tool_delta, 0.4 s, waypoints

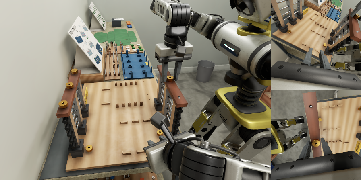R 122 320 540, 0 100 0, -97 0 -24, 34. L 57 393 313, -22 63 75, 93 -10 36, 24. Base. Camera 1419, 0 57 82, 100 1 0

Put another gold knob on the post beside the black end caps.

R471507471499504507500 L505476527514499490521 B500500500
